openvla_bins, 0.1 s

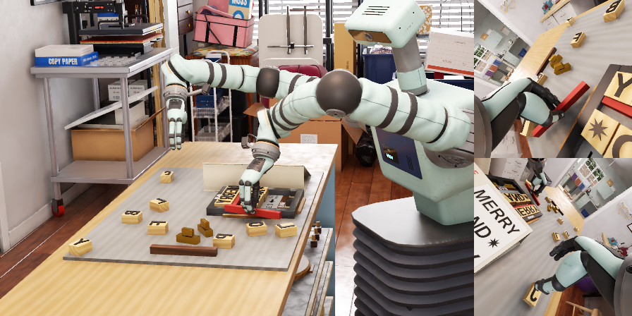R -153 -42 2090, 4 97 26, -12 26 -96, 54, tips 13 6 105, 18 72 106, 4 72 105. L 32 113 1787, 3 97 26, 49 -24 84, 5, tips 13 -29 104, 18 -47 105, 4 -47 105. Base. Camera 617, -3 -97 -26

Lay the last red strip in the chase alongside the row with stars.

128 128 128 128 128 128 169 128 128 128 128 128 128 128 128 128 132 120 135 128 153 133 0 128 128 128 128 128 128 128 128 128 128 128 128
